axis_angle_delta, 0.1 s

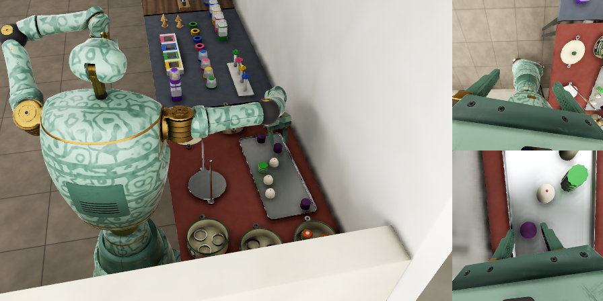R 379 -611 837, -30 -14 -94, -42 91 0, 54. L 403 86 1167, 0 0 -100, 0 -100 0, 110. Base. Camera -970 -428 2134, 70 2 -71, 5 -100 2

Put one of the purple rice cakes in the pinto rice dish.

right position: 0.2 0.0 -1.8; rotation: -0.15 0.69 -0.71 0.5
left position: 0.0 0.0 0.0
base: 0.0 0.0 0.0
